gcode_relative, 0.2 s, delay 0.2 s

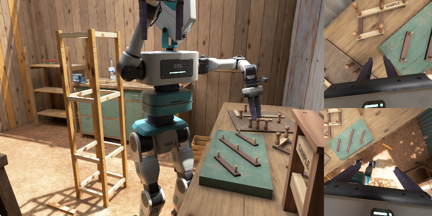R 405 -241 544, 0 0 -100, 0 -100 0, 128. L 365 380 129, 26 3 -97, 13 -99 1, 40. Base. Camera 1126 -659 515, -83 48 -27, 50 87 -1

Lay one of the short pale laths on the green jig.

T2 G91 G1 X-29.0 Y47.4 Z0.1 A-0.1 B0.1 C7.8 S39.8
